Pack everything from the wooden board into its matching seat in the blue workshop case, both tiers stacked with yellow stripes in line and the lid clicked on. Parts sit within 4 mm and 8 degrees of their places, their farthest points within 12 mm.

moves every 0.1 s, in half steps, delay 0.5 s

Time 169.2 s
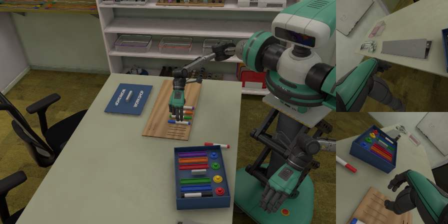C539 R498770578498600495482495402029t515525625i524569626m507569625r490540566l479539560e564729658 L578741420500600499578500562096t515512623i521394624m504394625r487393622l472396602e680708443

R500510500502500500500
hold
hold
R500516498
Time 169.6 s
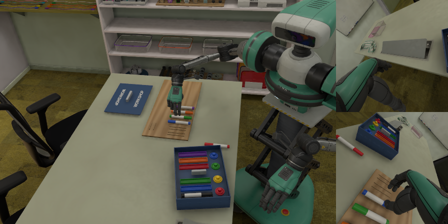C539 R497779588499600499480499402029t515525625i524569626m507569625r490540566l479539560e569732659 L578741420500600499578500562096t515512623i521394624m504394625r487393622l472396602e680708443

R500536498
R500552498
R498556498t500504500i500497500m500498501
R500546500t500506500i500495500m500496501
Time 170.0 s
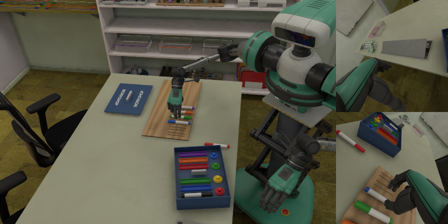C539 R497780588499600500480500402029t515525625i524569626m507569625r490540566l479539560e569732659 L578741420500600499578500562096t515512623i521394624m504394625r487393622l472396602e680708443

R500530500t500506500i500495500m500495500
R502514500t500505500i500494500m500494500
R502504500t500505500i500494500m500494500
Rt500503500i500494500m500494500
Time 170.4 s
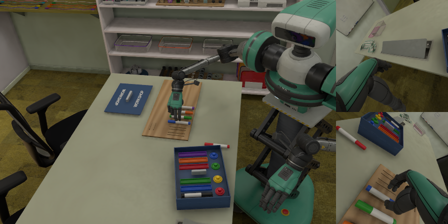C539 R496788588499600500480500402029t515525625i524569626m507569625r490540566l479539560e568734658 L578741420500600499578500562096t515512623i521394624m504394625r487393622l472396602e680708443

R500500500t500500499m500494500
Rt500505499i500497499m500498499
Rt501512497i499496499m499497498r500500498l500500498
Rt502518495i499495498m499495497r500500497
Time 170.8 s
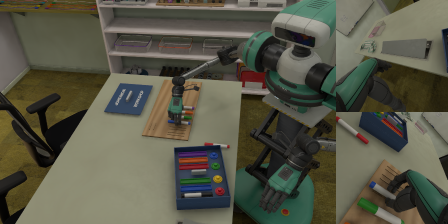C539 R496794588499600500480500402016t515531625i524562626m507563626r490540566l479539560e569735657 L578741420500600499578500562096t515512623i521394624m504394625r487393622l472396602e680708443

Rt502518494i499493497l501500497
Rm500493497r500500497
Rt502516495r500500497l501501498
R500496500l501501498
